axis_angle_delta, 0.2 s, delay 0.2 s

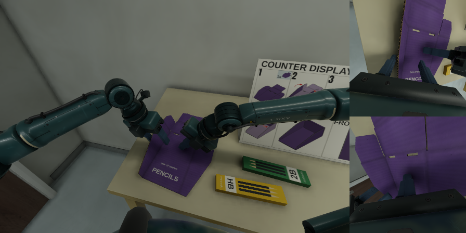R 424 -118 875, 32 45 -83, -47 -69 -56, 0. L 443 -34 911, 0 -39 -92, -61 -73 31, 60. Base. Camera 110 -18 1287, 75 -17 -64, -22 -98 0

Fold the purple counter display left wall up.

right position: 0.1 0.0 -1.2; rotation: -0.55 0.83 -0.10 0.8; gripper: 0.0
left position: -3.3 0.4 -2.5; rotation: 0.14 -0.96 0.24 17.2
base: 0.0 0.0 0.0
